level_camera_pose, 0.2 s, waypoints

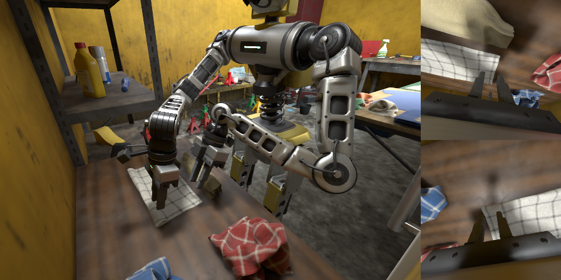R -145 382 393, -18 98 -12, -54 0 84, 26. L -47 373 459, -39 89 -25, 55 0 -84, 27. Base. Camera 1269, -1 46 89, 100 2 0
R464595348482598488446500584026 L488593365461589475555500416027 B500500500

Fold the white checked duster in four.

R463596348482598489446500584026 L488594365
